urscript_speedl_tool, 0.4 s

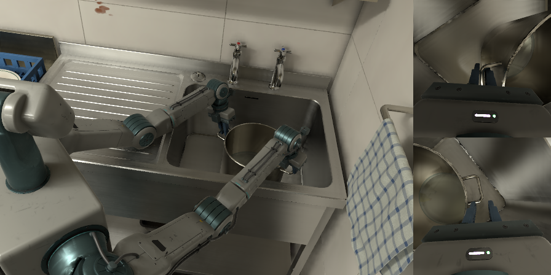R 378 974 875, 31 92 23, 73 -8 -68, 28. L 151 1036 1116, 23 97 -10, 72 -24 -66, 11. Camera 1197, 5 69 72, 100 -7 0

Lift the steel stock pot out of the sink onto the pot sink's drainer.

speedl(in_tool([0.049, 0.001, 0.051, 0.16, 0.14, -0.15]), a=5) # right
rq_move(190) # right
speedl(in_tool([-0.007, 0.001, -0.002, -0.03, -0.04, -0.08]), a=5) # left
rq_move(190) # left
